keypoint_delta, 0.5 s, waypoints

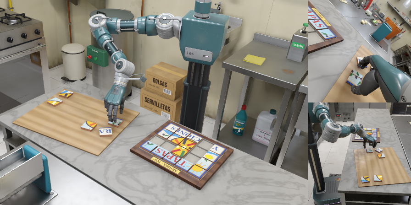R -114 842 1252, 1 100 -1, -36 -1 -93, 62, tips 15 8 124, 23 86 125, 6 85 125, -10 40 66, -21 39 60. Base. Camera 897, 3 52 85, 100 -6 0

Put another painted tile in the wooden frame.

R494510504501500496496501508t500500500i500500500m500500500r500500499l500500500 B500500500
